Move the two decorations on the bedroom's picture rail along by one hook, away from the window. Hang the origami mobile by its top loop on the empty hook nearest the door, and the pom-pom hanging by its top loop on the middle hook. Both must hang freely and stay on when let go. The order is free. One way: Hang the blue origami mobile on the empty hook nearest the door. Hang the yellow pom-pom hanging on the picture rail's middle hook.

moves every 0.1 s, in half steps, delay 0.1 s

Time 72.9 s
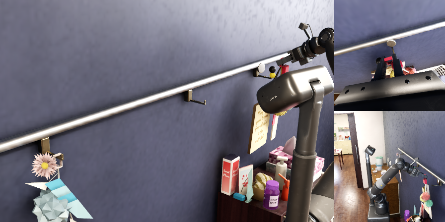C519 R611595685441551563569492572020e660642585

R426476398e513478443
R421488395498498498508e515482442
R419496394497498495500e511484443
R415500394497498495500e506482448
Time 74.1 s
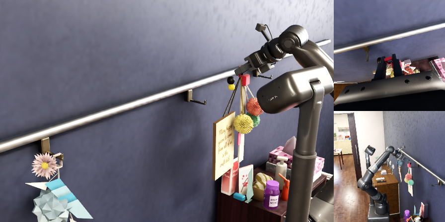C519 R560592618443558558566491574018e659628554

R441568437e506502481
R451580458e513510486
R455578481e510506492
R456566497e498498498
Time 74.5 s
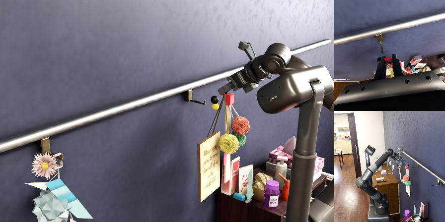C519 R547606604443559558566491575018e661628549

R461544511e489492504
R470524519e484488507
R481510513
hold
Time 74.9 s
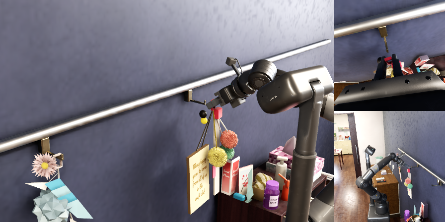C519 R538617605443559557566491575018e659627549

hold
hold
R502498500500500500508
hold
R502498500
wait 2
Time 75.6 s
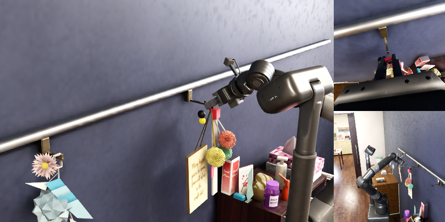C519 R538617606443559557566491575017e658626549

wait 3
R488498510
R476496520
R471496525
R470498527
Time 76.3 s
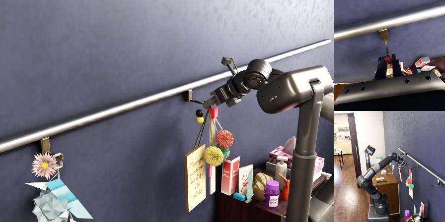C519 R535617608443559557566491575016e656625549

R475504524500500500508e480488510
R480512517e488492510
R490516508e497498504
R497518504e502502498
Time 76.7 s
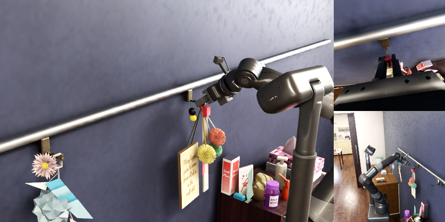C519 R530618613443559557566491575016e652622551

R500512502e504502499
Re502502500
hold
hold
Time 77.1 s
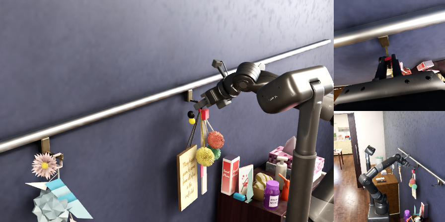C519 R529620613443559557566491575015e652622551

hold
hold
hold
hold
R500502500
hold
R498502500500500500508
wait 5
R500500500
hold
hold
hold
R500500500500500500520
hold
hold
hold
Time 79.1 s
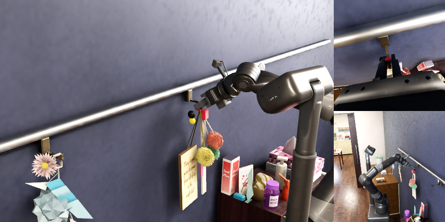C519 R529620613443559557566491575015e652622551

hold
hold
hold
hold
hold
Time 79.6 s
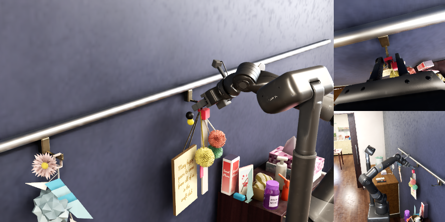C519 R529620613443559557566491575035e652622551

hold
R510490490
R521478478
R533466466
R541458457e522514492
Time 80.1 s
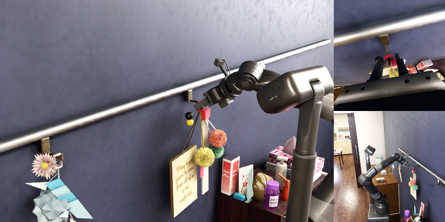C519 R531618611443559557566491575035e654623550

R546452452e522516492
R548450452e518514489
R538460461e513510488
R526472472e507506493
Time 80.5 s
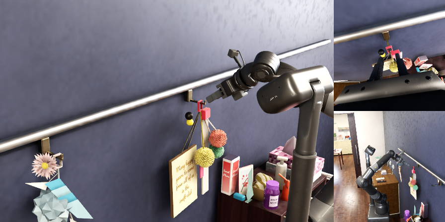C519 R541608601443559557566491575035e658626548

R513486486
hold
hold
hold
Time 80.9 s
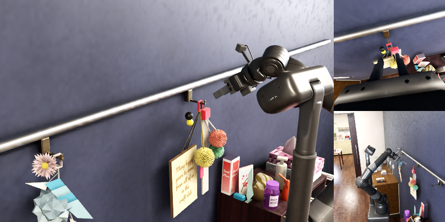C519 R545604597443559557566491575035e659627547

hold
hold
hold
hold
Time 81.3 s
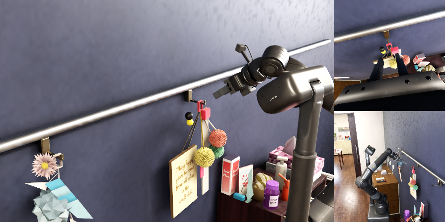C519 R545604597443559557566491575035e659627547

hold
hold
hold
hold
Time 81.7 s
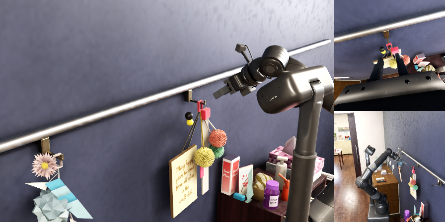C519 R545604597443559557566491575035e659627547

done
